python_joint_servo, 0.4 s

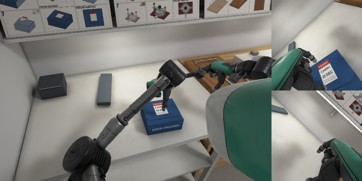R joints 57 74 -37 118 59 -51 29, 585 -268 957, 33 8 -94, 91 25 34, 50, tips 15 3 124, 15 91 125, 6 44 74, -10 40 66, -21 39 60. L joints 77 14 -56 101 35 -104 58, 542 -26 935, -4 0 -100, -100 6 4, 43, tips 15 -9 125, 15 -91 125, 6 -43 75, -10 -40 66, -22 -39 60. Torso joints 177. Base. Camera 83 210 1406, 74 -21 -63, -28 -96 0
right.servo_j([1.003, 1.285, -0.653, 2.051, 1.031, -0.896, 0.499])
right.gripper.move(0.050)
right.move_thumb(0.015, 0.003, 0.124)
right.move_index(0.015, 0.091, 0.125)
right.move_middle(0.006, 0.044, 0.074)
right.move_ring(-0.010, 0.040, 0.066)
right.move_little(-0.021, 0.039, 0.060)
left.servo_j([1.349, 0.243, -0.975, 1.768, 0.611, -1.815, 1.014])
left.gripper.move(0.043)
left.move_thumb(0.015, -0.009, 0.125)
left.move_index(0.015, -0.091, 0.125)
left.move_middle(0.006, -0.043, 0.075)
left.move_ring(-0.010, -0.040, 0.066)
left.move_little(-0.022, -0.039, 0.060)
torso.move(0.177)
base.move(0.000, 0.000, 0.000)

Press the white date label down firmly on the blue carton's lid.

right.servo_j([1.004, 1.285, -0.653, 2.049, 1.033, -0.896, 0.497])
right.move_thumb(0.015, 0.002, 0.124)
right.move_little(-0.022, 0.039, 0.059)
left.servo_j([1.415, 0.338, -0.941, 2.024, 0.572, -1.899, 1.069])
left.gripper.move(0.049)
left.move_thumb(0.015, -0.003, 0.125)
left.move_index(0.014, -0.091, 0.125)
left.move_little(-0.021, -0.039, 0.060)
